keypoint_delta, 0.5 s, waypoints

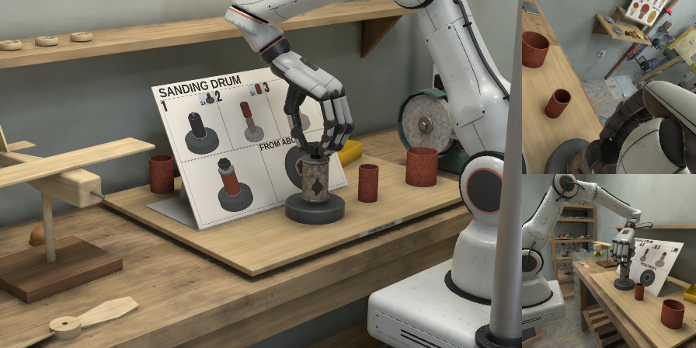R 111 485 1693, -1 100 -1, 96 0 -26, 33, tips 22 40 176, 30 93 178, 5 96 178, -18 90 173, -39 93 155. Base. Camera 660, 0 31 95, 100 0 0

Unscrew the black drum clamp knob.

R495502497527499461479499542t502523494i499487497m501492498r500500500l500500500 B500500500
